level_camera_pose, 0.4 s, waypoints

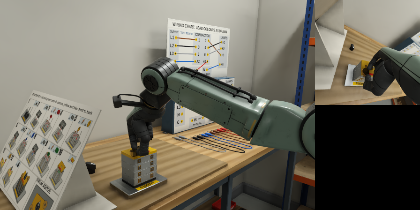R -51 273 690, 0 100 0, -32 0 95, 7, tips 18 38 129, 24 73 130, 8 54 76, -14 52 68. Base. Camera 399, 0 19 98, 100 -2 0
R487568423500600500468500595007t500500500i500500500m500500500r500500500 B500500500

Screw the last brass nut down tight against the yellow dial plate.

R486569422500600500468500595009t499498500i500501500m500499500r500499500
